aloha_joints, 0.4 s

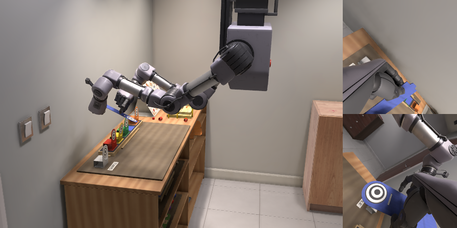R joints 30 -9 92 41 -91 -80, 603 -55 251, 40 24 -89, 0 97 26, 37, tips 15 11 114, 24 81 115, 5 45 63, -12 43 56, -28 40 51. L joints 46 -15 63 25 -79 93, 704 -22 298, 15 -97 -20, -43 -24 87, 0, tips 14 -43 124, 21 -54 125, 5 -53 125, -11 -40 62, -27 -38 56. Torso joints 686. Base. Camera -37 1751 853, 20 -93 -31, -98 -21 0
[0.808, -0.260, 1.098, 0.436, -1.375, 1.615, 0.00, 0.014, -0.043, 0.124, 0.021, -0.054, 0.125, 0.005, -0.053, 0.125, -0.011, -0.040, 0.062, -0.027, -0.038, 0.056, 0.522, -0.163, 1.601, 0.717, -1.596, -1.393, 0.39, 0.015, 0.011, 0.114, 0.024, 0.081, 0.115, 0.005, 0.045, 0.063, -0.012, 0.043, 0.056, -0.028, 0.040, 0.051, 0.686, 0.000, 0.000, 0.000]

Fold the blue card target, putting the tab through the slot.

[0.808, -0.260, 1.098, 0.437, -1.375, 1.614, 0.01, 0.020, -0.074, 0.107, 0.020, -0.037, 0.117, 0.005, -0.038, 0.116, -0.011, -0.041, 0.057, -0.027, -0.039, 0.053, 0.519, -0.158, 1.671, 0.724, -1.648, -1.347, 0.44, 0.015, 0.007, 0.121, 0.024, 0.087, 0.122, 0.005, 0.042, 0.072, -0.012, 0.040, 0.064, -0.027, 0.037, 0.057, 0.686, 0.000, 0.000, 0.000]
